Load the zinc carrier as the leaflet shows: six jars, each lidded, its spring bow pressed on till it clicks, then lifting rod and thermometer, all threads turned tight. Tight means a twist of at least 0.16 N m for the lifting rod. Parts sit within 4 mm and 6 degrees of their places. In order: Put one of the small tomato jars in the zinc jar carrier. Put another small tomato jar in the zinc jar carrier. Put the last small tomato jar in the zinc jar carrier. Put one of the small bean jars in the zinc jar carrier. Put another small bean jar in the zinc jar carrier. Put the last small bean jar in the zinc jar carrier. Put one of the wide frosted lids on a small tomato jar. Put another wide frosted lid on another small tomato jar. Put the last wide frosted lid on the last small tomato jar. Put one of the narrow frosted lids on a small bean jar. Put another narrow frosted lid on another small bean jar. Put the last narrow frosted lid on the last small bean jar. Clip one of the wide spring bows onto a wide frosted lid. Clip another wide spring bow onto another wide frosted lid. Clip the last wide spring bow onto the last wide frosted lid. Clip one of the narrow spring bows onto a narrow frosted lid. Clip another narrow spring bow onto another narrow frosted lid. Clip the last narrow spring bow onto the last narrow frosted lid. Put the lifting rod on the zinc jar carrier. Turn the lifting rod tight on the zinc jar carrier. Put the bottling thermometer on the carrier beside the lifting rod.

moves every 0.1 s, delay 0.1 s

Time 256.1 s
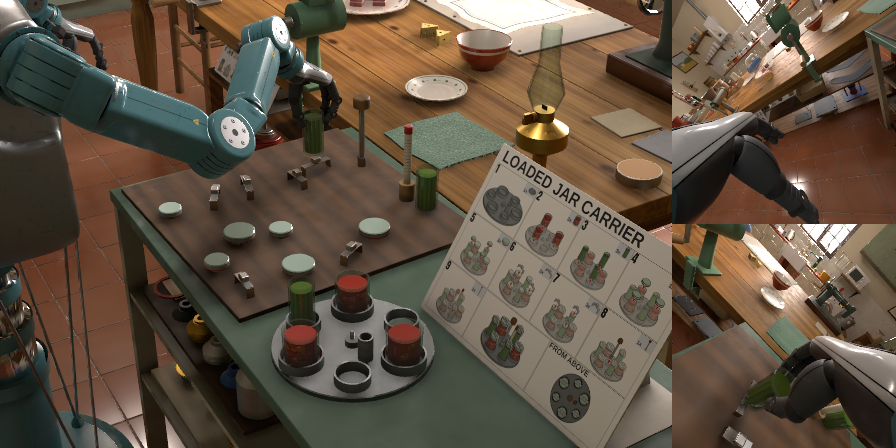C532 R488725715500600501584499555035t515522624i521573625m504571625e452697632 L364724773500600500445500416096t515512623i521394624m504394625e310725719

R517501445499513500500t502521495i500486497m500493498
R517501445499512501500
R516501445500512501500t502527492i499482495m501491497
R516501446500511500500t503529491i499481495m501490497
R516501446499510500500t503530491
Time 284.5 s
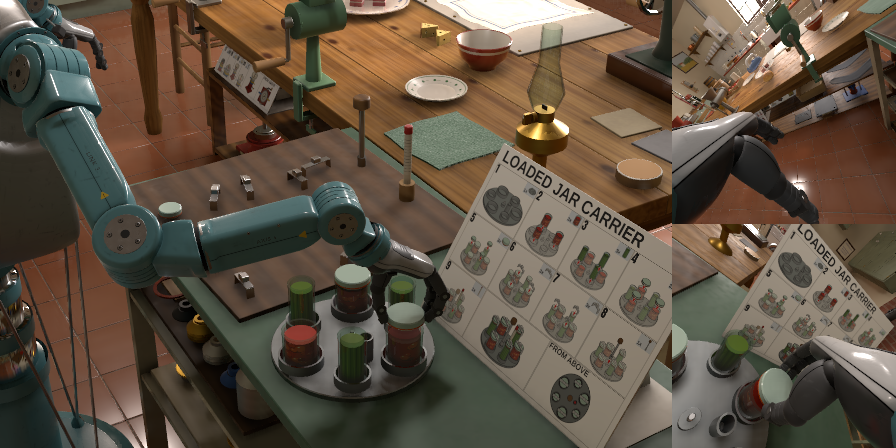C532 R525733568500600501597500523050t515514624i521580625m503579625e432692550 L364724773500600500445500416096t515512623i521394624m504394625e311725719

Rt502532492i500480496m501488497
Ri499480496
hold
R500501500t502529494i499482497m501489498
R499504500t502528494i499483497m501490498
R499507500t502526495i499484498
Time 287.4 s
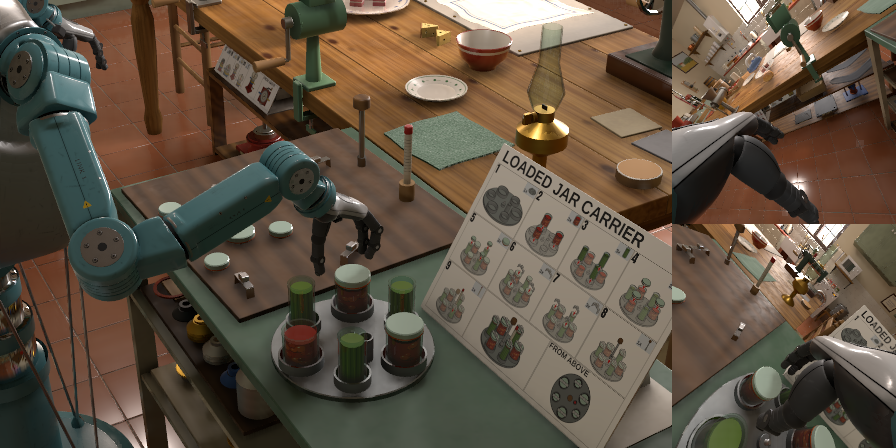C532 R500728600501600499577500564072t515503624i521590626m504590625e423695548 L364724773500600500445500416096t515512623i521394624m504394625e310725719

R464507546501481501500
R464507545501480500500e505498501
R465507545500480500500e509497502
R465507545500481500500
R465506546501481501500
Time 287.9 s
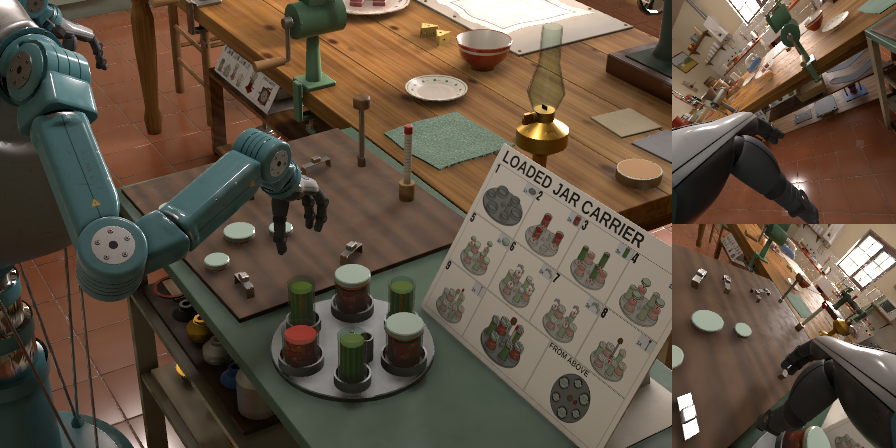C532 R482731624501600499550500586072t515503624i521591626m504590625e424696549 L364724773500600500445500416096t515512623i521394624m504394625e311725719

R464506545501481501500
R465507545501481500500
R465508545501481500500
R467511543500482500500
R471514538500484501500e513518528
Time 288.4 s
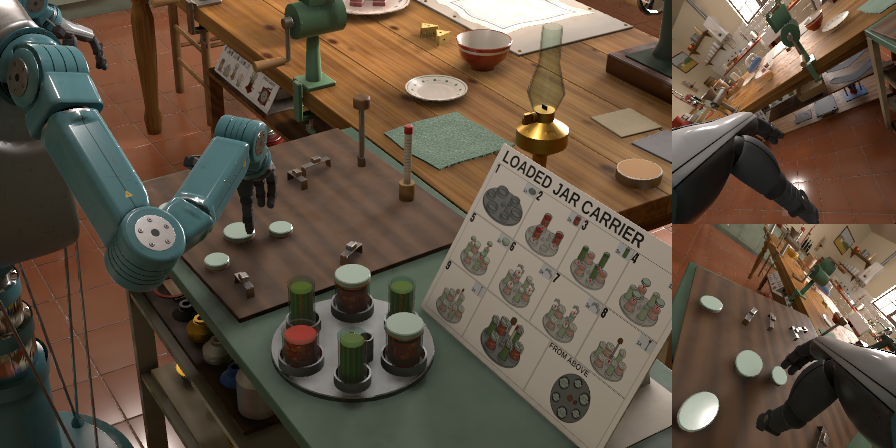C532 R463735647501600499519500598072t515503624i521591626m504590625e434696555 L364724773500600500445500416096t515512623i521394624m504394625e310725719

R478517529501488501500
R487518518501493500500
R494514508501496500500
hold
hold
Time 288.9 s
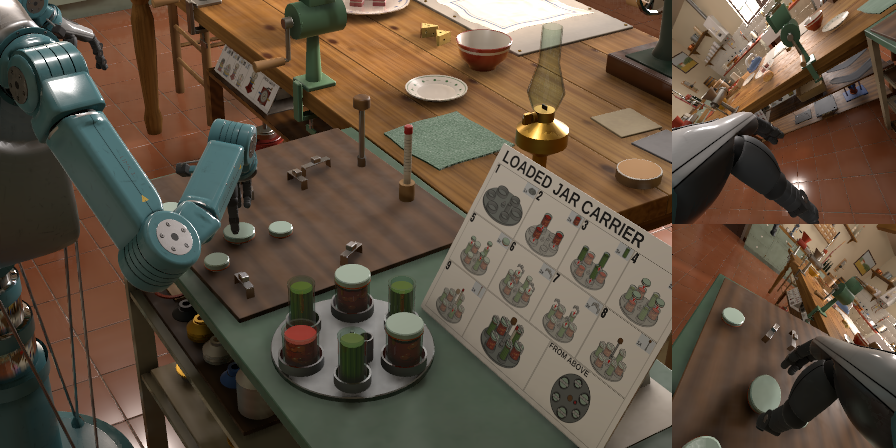C532 R455743658500600500503500600072t515503624i521591626m504590625e437704565 L364724773500600500445500416096t515512623i521394624m504394625e311725719

R500500500
hold
R500502501
R500509501
R500516500t500503500i500498500m500497500
R500519500t500505500i500496500m500496500
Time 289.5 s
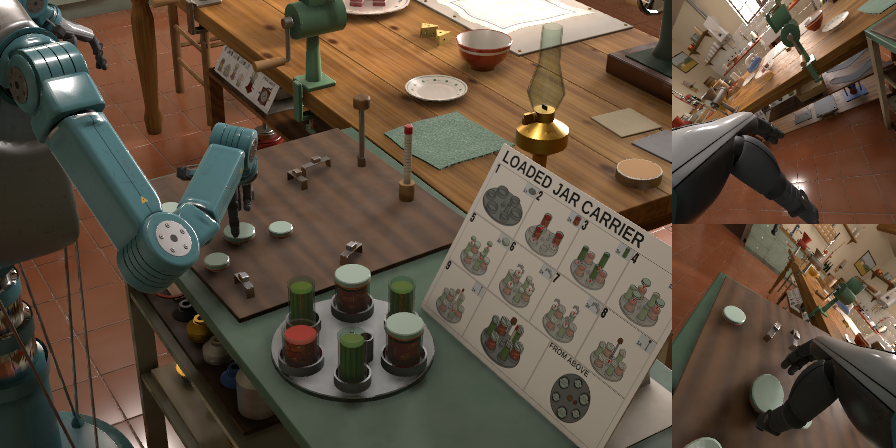C532 R455746658500600500503500600072t515503624i521590625m504590625e436705565 L364724773500600500445500416096t515512623i521394624m504394625e310725719

R500517500i500496500
R500510500t500511500i500493500m500496500
Rt500501500i500499500m500499500
hold
R500500500t500501500i500498500m500497500
Rt500504500i500496500m500495500
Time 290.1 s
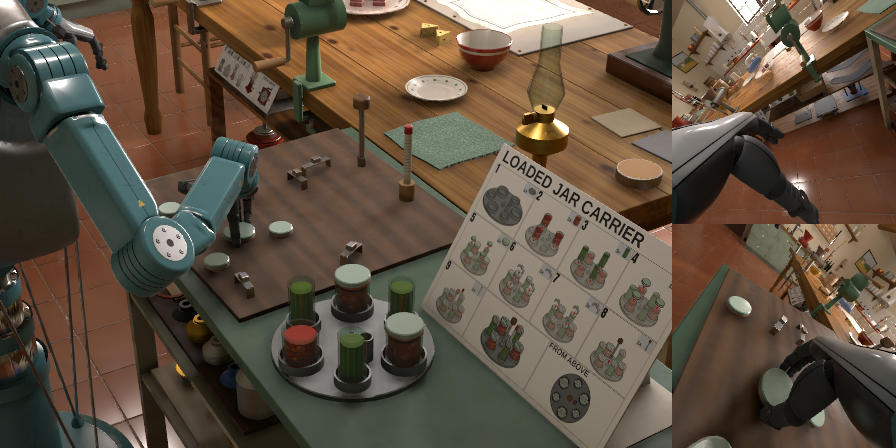C532 R455751658500600500503500600061t515510624i521585626m504586625e435706566 L364724773500600500445500416096t515512623i521394624m504394625e310725719

Ri500495500
Rt500504500i500495500m500495500
Rt500508499i500495499m500498499
Rt502526495i500484498m501492498
R500498500t504542487i500473494m501487496
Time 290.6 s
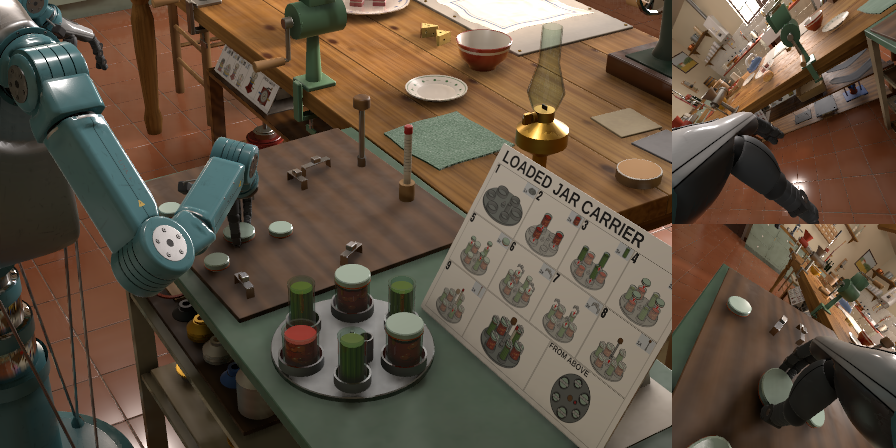C532 R455751658500600500503500600052t515513624i521581625m504580625e435706566 L364724773500600500445500416096t515512623i521394624m504394625e310725719

R500489500t505546484i499469492m501485496
R501479497t504546483i499467491m500482496
R505472486t504543485i499468492m500483496
R510470472t503538488i499472494m500485497e505472474
R514474459t503532491i499477495m500488497e497466465
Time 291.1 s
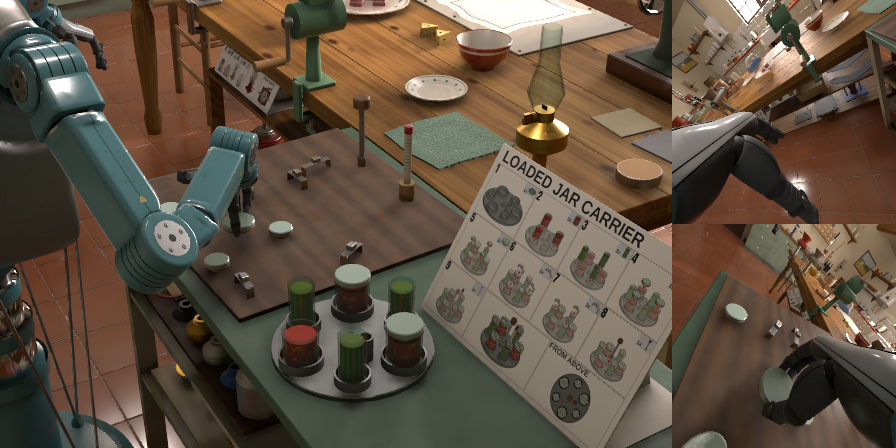C532 R456744656500600500503500600049t515516624i522580625m504579625e437702563 L364724773500600500445500416096t515512623i521394624m504394625e310725719

R517480452t503525494i499482497m500491498e487468464
R518485449t502517497i499488498m501494499e478477468
R519488447t501513498i499491499m501495499
R519489447499501500500t501512498i499492499m500496499
R519489446t501515498i500490499m500495499
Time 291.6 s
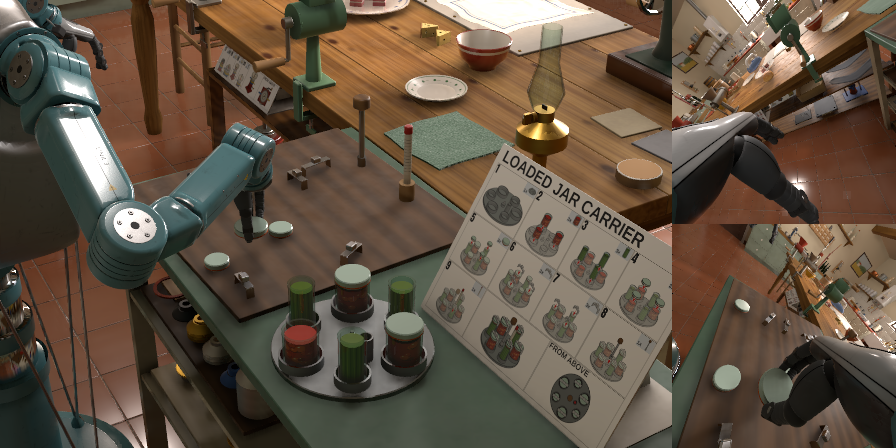C532 R464733632500600501503499600050t516514624i521580625m504579625e429689547 L364724773500600500445500416096t515512623i521394624m504394625e311725719

R519490446t502523496i500485498m500492499
R519490446t503534492i499477496m501489498
R519490447t503538490i499475495m501487497
R519490446
R518490446t503535491i499476495
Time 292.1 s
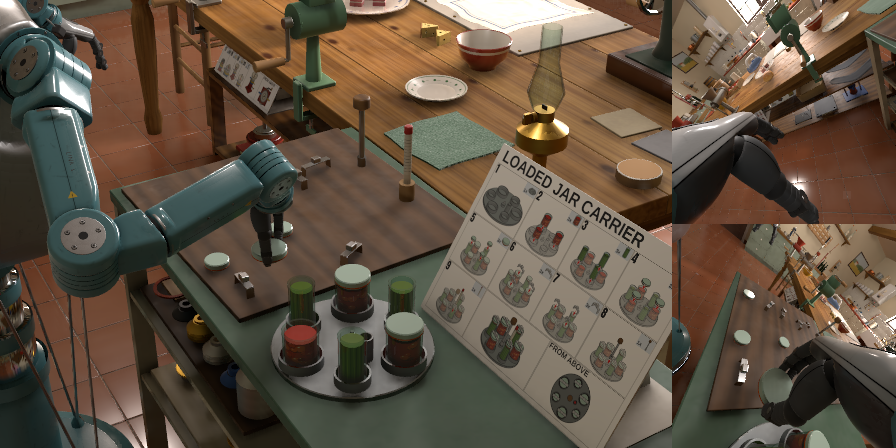C532 R474727604501600500503500600049t516515624i521580625m504578625e417689541 L364724773500600500445500416096t515512623i521394624m504394625e311725719

R518491446t503532492i499478496m500489497
R519494446t502528494i499481497m500490498
R519499447t502525495i499483497m500492498
R515510457t502523496i499485498
R510521469t501521496i499486498m500493498e505497500
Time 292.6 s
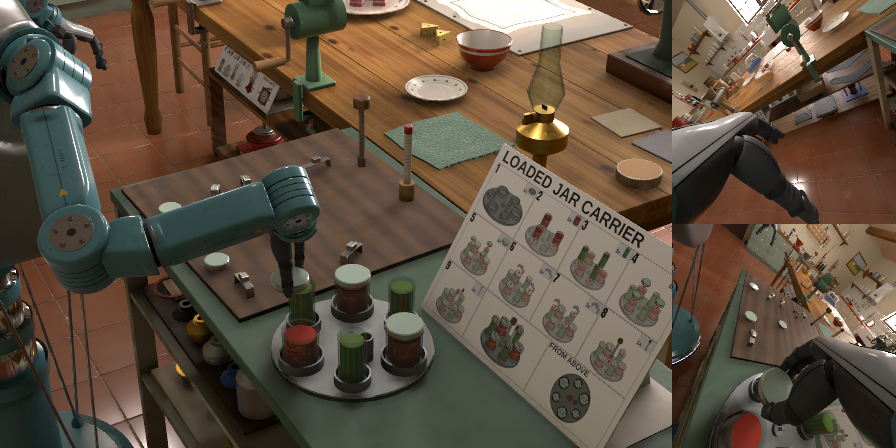C532 R483723577500600501503499600049t516515625i521580625m504578625e418686540 L364724773500600500445500416096t515512623i521394624m504394625e311725719

R505526483t501520497
R502522493
R500513499t502525495i500484497m501492498
Rt502529494i500482497m501491498
Rt502530493i500481496
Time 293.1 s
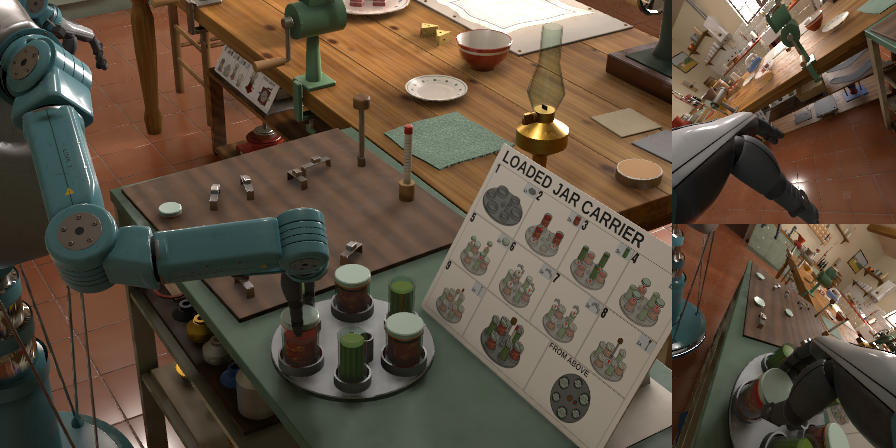C532 R486733568500600500503500600050t516514625i521579625m503578625e419686541 L364724773500600500445500416096t515512623i521394624m504394625e311725719

hold
hold
R500503500i499481497
R500507500
R500508500t502528494i499482497
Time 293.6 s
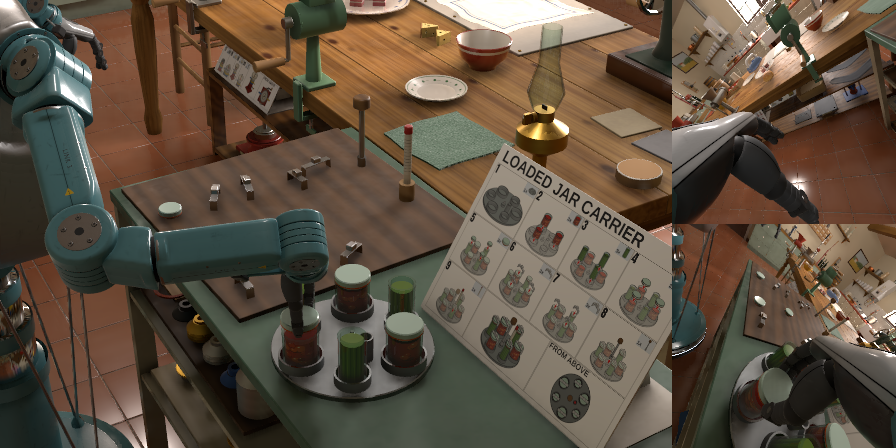C532 R486734568500600500503500600049t516515624i521580625m504578625e419687541 L364724773500600500445500416096t515512623i521394624m504394625e311725719

R500507500
R500505500t502526494i499482497
R500504500t501520497i499487498m500494499
Rt500507500i500496500m500498500
Rt500499500i500501500m500501500
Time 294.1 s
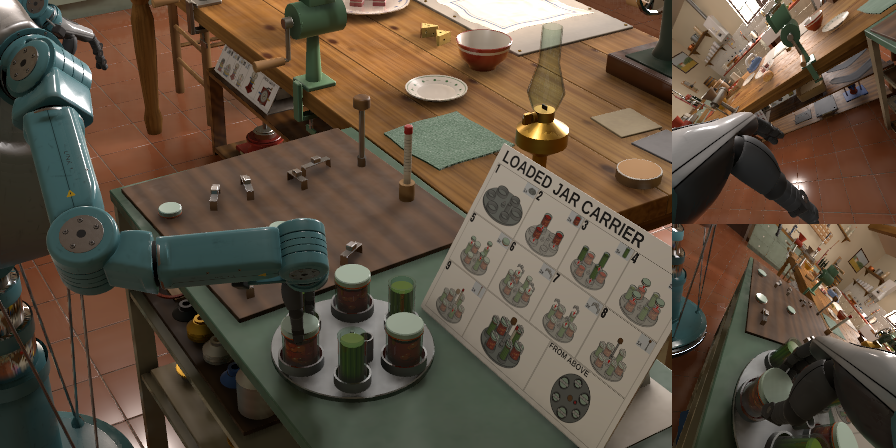C532 R486737568500600500503500600050t516515624i521580625m504578625e419688541 L364724773500600500445500416096t515512623i521394624m504394625e311725719

Rt500499500i500501500m500501500
Rt500499500i500502500m500502500
Rt500498500i500502500m500502500
Rt500497500i500504500m500504500
Ri500503500m500502500
R500499500t500496500m500503500
R500490500t500495500i500504500m500506500
R499480504500499500500t500501500i500498500m501500500
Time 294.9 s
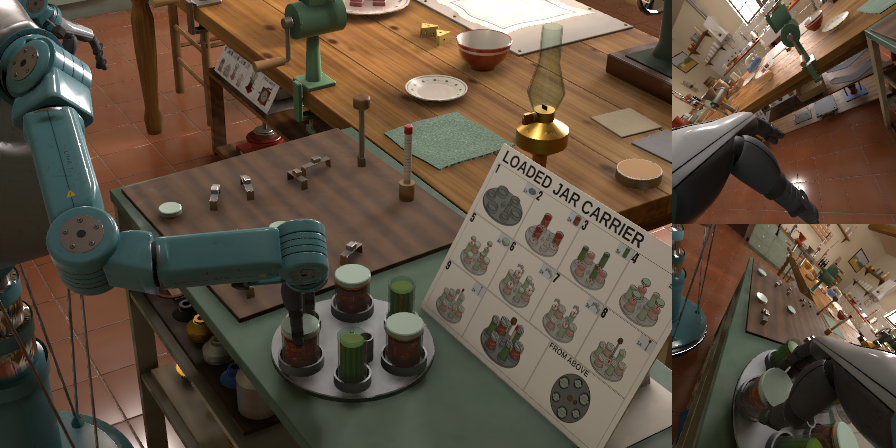C532 R486736568500600500504500600063t516507625i521586626m504585626e419687541 L364724773500600500445500416096t515512623i521394624m504394625e311725719

R493476518500496500500t500507500i500496500m501497500
R487480534500494500500t500501500i500499500m500498500
R483489546500492500500t500507500i500495500m500497500e499500500
R480498551501490501500t499499500i500500499m499500500e502500501
R479504553501490501500i500499500
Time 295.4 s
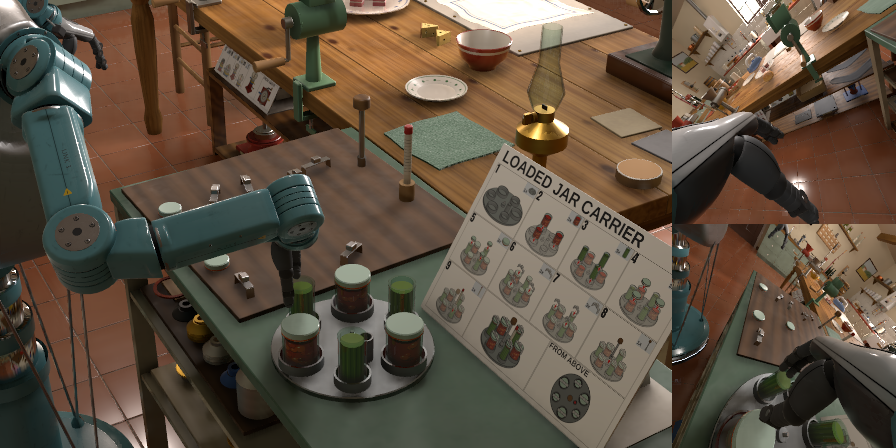C532 R481728583501600499494501600055t516512625i521582626m504583626e418687540 L364724773500600500445500416096t515512623i521394624m504394625e311725719

R480506554501490500500i500502500m500501500
R480506554501490500500
R479506554501490500500
R478506553501490500500
R477507552501490500500e526493510
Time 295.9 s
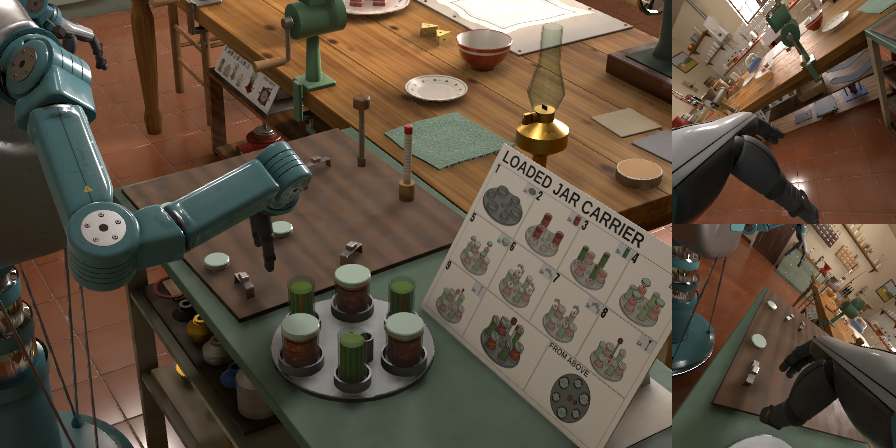C532 R470731611500600499476501597058t515510625i521583625m504583626e424687543 L364724773500600500445500416096t515512623i521394624m504394625e311725719

R475507552501490500500
R472506551501490500500
R469506549501490500500
R468506547501490500500
R466507545501490500500e523515529
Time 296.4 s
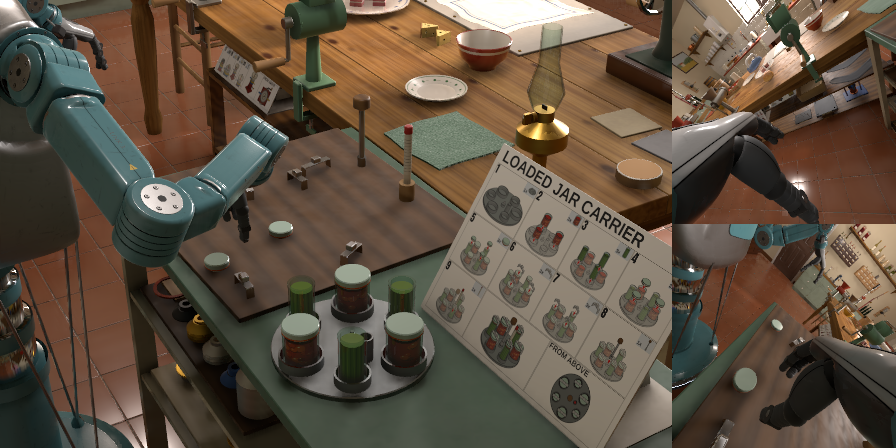C532 R455734637500600499459501591058t515510625i521583625m504583626e439682550 L364724773500600500445500416096t515512623i521394624m504394625e311725719

R465507544501490500500e512536536
R463506545501490501500
R463505545501490500500
R462506544501490500500
R463507543501490500500
